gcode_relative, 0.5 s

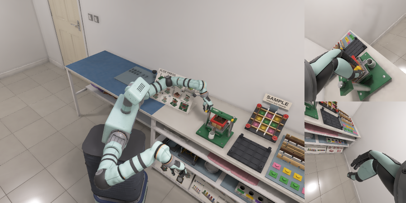R 459 -400 312, -1 0 -100, 100 8 -1, 17, tips 13 24 105, 20 54 105, 5 54 105. L 638 249 221, -4 -7 -100, -87 48 0, 5, tips 13 -27 104, 13 -51 105, 6 -38 52. Base. Camera 417 -1038 1240, -12 79 -61, 98 17 3

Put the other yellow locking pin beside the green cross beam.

T1 G91 G1 X0.0 Y0.0 Z0.0 A0.0 B0.0 C0.0 S17.8
T2 G91 G1 X1.7 Y4.9 Z-0.3 A0.4 B-0.5 C-0.5 S0.0
